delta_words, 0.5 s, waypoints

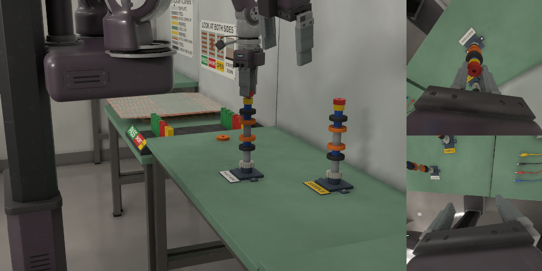R 155 105 964, 13 95 30, 51 19 -84, 94. L 129 281 1468, 0 100 0, 56 0 83, 30. Base. Camera 543, 0 27 96, 100 1 0

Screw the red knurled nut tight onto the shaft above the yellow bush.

R right 0 L right 1 cw 60 close 30 B500500500
